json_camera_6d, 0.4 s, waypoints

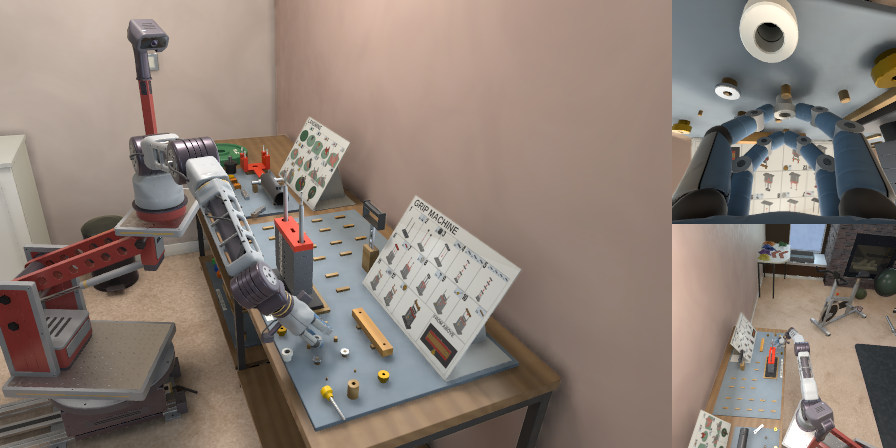R -38 263 1160, 51 55 66, -55 -39 74, 19, tips 18 -16 146, 18 19 146, -18 5 146, -18 -5 146. Base. Camera 798, 4 -90 -44
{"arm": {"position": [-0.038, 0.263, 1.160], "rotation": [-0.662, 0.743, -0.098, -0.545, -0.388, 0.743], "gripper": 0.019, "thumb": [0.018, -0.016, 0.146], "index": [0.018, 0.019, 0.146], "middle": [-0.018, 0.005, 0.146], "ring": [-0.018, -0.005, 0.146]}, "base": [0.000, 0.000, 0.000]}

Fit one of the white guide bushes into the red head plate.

{"arm": {"position": [-0.039, 0.222, 1.147], "rotation": [-0.660, 0.743, -0.111, -0.559, -0.386, 0.733], "gripper": 0.004, "thumb": [0.018, -0.001, 0.139], "index": [0.018, -0.005, 0.136], "middle": [-0.018, -0.020, 0.132], "ring": [-0.018, 0.019, 0.132]}, "base": [0.000, 0.000, 0.000]}
